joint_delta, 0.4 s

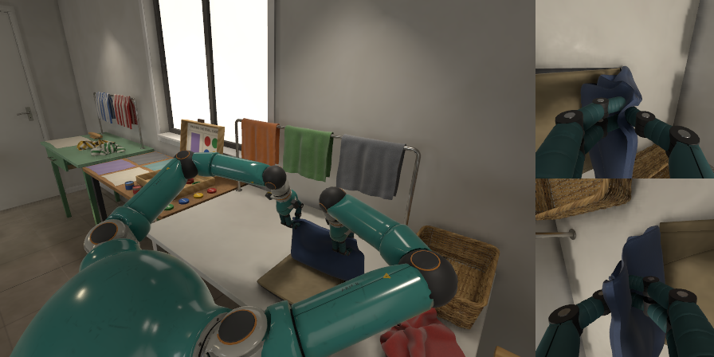R joints 126 72 -80 108 -102 78 69, 610 -180 167, 52 -2 -85, -85 3 -52, 2, tips 0 -10 143, 12 9 144, -12 9 145. L joints 138 48 -89 94 -98 77 76, 613 17 184, 52 -1 -85, 85 -4 52, 0, tips 0 8 142, 12 -7 144, -12 -8 145. Torso joints 360. Base. Camera -150 -476 695, 72 59 -36, 63 -78 0

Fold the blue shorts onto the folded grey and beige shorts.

R396479646498459576480498t500527484i500480491m500479490 L502501500501500501500500t500477486i500520489m500520490 T499 B500500500
